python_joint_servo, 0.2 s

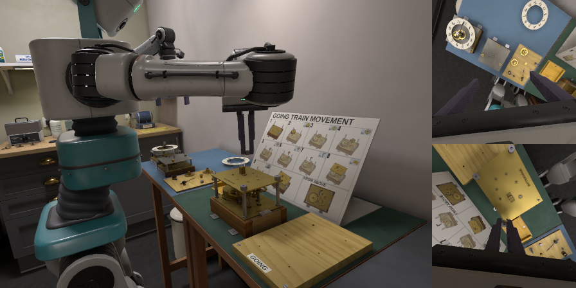R joints 83 41 -75 109 88 -102 -161, 431 -170 174, 1 0 -100, -74 67 -1, 14. L joints 118 57 -87 117 -63 106 -78, 353 240 317, 0 0 -100, 61 -79 0, 128. Torso joints 389. Base. Camera 1 -772 357, 46 86 -21, 87 -49 -7
right.servo_j([1.454, 0.719, -1.302, 1.896, 1.541, -1.782, -2.811])
right.gripper.move(0.014)
left.servo_j([2.066, 0.989, -1.515, 2.042, -1.104, 1.855, -1.361])
left.gripper.move(0.128)
torso.move(0.389)
base.move(0.000, 0.000, 0.000)

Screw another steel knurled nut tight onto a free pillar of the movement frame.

right.servo_j([1.435, 0.702, -1.311, 1.903, 1.529, -1.766, -2.859])
right.gripper.move(0.000)
